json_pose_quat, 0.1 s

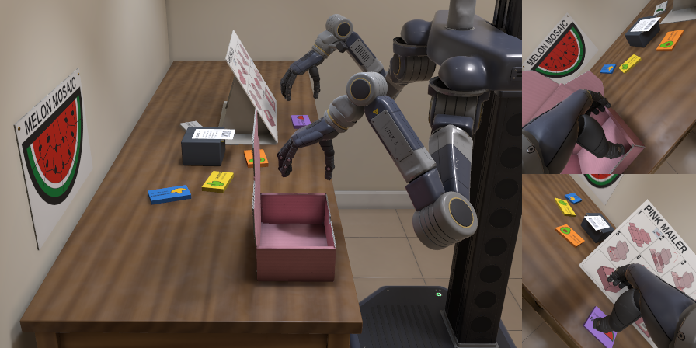R 392 -330 901, 3 -1 -100, 96 27 3, 76, tips 15 1 124, 21 92 126, 4 92 125, -13 93 122, -28 94 107. L 406 260 912, 3 0 -100, -96 29 -3, 76, tips 14 -2 124, 21 -92 125, 4 -92 125, -13 -92 121, -27 -94 108. Base. Camera 490 1461 1464, 2 -91 -42, -100 -1 -1
{"right": {"position": [0.392, -0.330, 0.901], "rotation": [0.014, 0.605, 0.796, 0.007], "gripper": 0.076, "thumb": [0.015, 0.001, 0.124], "index": [0.021, 0.092, 0.126], "middle": [0.004, 0.092, 0.125], "ring": [-0.013, 0.093, 0.122], "little": [-0.028, 0.094, 0.107]}, "left": {"position": [0.406, 0.260, 0.912], "rotation": [0.011, -0.595, 0.803, -0.008], "gripper": 0.076, "thumb": [0.014, -0.002, 0.124], "index": [0.021, -0.092, 0.125], "middle": [0.004, -0.092, 0.125], "ring": [-0.013, -0.092, 0.121], "little": [-0.027, -0.094, 0.108]}, "base": [0.000, 0.000, 0.000]}

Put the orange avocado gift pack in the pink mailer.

{"right": {"position": [0.392, -0.372, 0.880], "rotation": [0.025, 0.649, 0.760, -0.002], "thumb": [0.015, 0.002, 0.124], "middle": [0.004, 0.093, 0.125]}, "left": {"position": [0.427, 0.202, 0.904], "rotation": [0.017, -0.623, 0.782, -0.006], "thumb": [0.015, -0.001, 0.124], "middle": [0.004, -0.093, 0.125], "ring": [-0.013, -0.093, 0.121], "little": [-0.027, -0.093, 0.108]}}
